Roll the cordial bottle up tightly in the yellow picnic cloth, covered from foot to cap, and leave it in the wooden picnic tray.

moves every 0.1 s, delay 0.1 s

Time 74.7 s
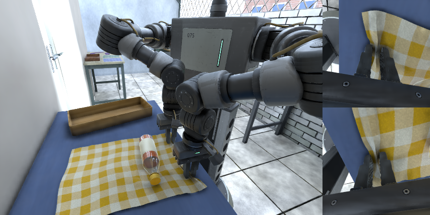C527 R512609386500600500405500470013e460509396 L525609344500600500405500470015e560514302

R498505500
hold
hold
hold
R497505499500500500493 L498505499500500499494
R496505499500500500493 L497505498500500499494
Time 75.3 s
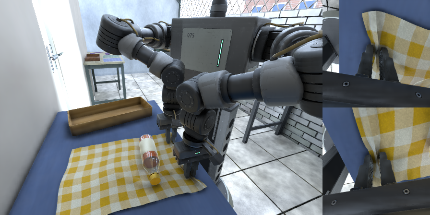C527 R512609386500600500405500470013e460509396 L525609344500600500405500470007e560514302

R496505499500500500493 L497505498
R496504499 L497504498
R497502499 L497501499
R497498499 L497498499
R496490499501500500495 L496490498501500500495
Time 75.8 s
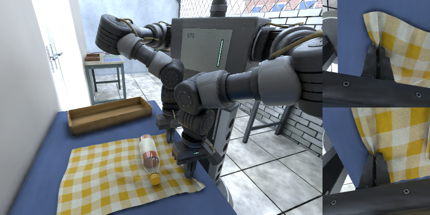C527 R511609386500600500405500470003e459508397 L524609343501600500405501470003e559514303

R495483499 L495483498
R494480499 L494480498
R494482498 L494482499e498479503
R495490498 L495489499
hold
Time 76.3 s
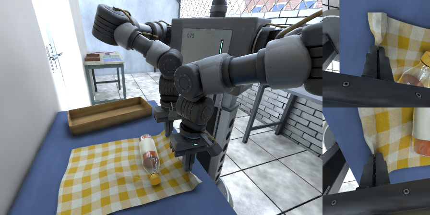C527 R509600385500600500405500470002e457501399 L522600343500600500405501470002e560507303

R499501500 L499501499500500500500
hold
hold
hold
hold
hold
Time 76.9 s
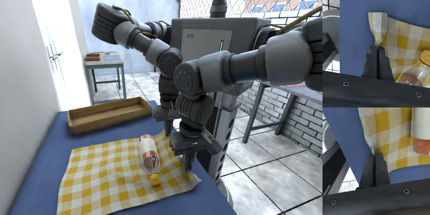C527 R509599386500600500405500470002e457501399 L522599343500600500405501470002e559505303

hold
R494499498 L494499498
R488495497 L488495496
R481490494 L480490494
R475487492e485482514 L475487492
R471487491e483481516 L472486491
